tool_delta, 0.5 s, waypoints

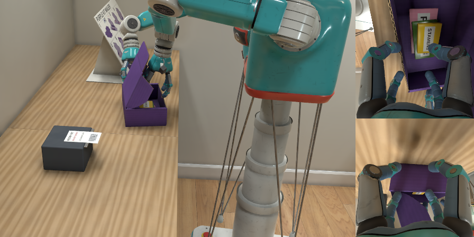R -132 573 1435, 13 85 -51, 84 -36 -40, 61, tips 0 -37 123, 38 0 123, 0 37 123, -46 0 124. L -44 549 1313, -13 99 -1, -63 -9 -77, 63, tips 0 38 123, 38 0 125, 0 -39 124, -37 0 123. Base. Camera 1433, 3 45 89, 100 -6 0

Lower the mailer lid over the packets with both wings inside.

R504499508500503503501t500499500i500500500m500500500r507500501 L578546467506494510499t500500500i500500498m500500499r500500500 B500500500
